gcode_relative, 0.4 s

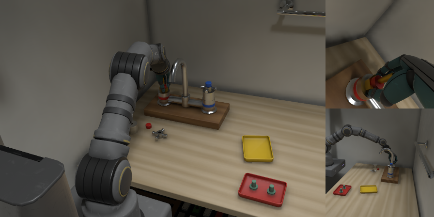R 659 147 97, 0 -1 -100, 99 17 0, 18, tips 12 25 103, 18 58 105, 3 54 103. Base. Camera -385 -404 763, 74 40 -54, 43 -90 -8

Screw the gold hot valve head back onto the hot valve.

G91 G1 X-1.2 Y0.4 Z-0.1 A0.5 B-0.1 C-12.5 S3.4
